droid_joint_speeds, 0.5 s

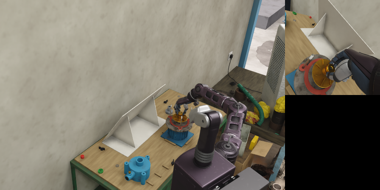R joints 93 64 -97 64 116 -57 -40, 563 -398 186, -1 -1 -100, 84 55 -1, 19, tips 12 24 104, 18 57 105, 3 55 104, -11 53 102, -23 55 91. Torso joints 743. Base. Camera -450 673 1238, 66 -51 -54, -59 -81 5

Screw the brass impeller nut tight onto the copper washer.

[0.23, 0.02, -0.29, 0.68, -1.59, -0.15, 2.94, 0.95, 0.000, 0.002, -0.001, 0.000, -0.004, -0.001, 0.002, -0.006, -0.001, 0.000, -0.002, 0.000, 0.000, -0.003, 0.000, 0.000, 0.000, 0.000, 0.000]
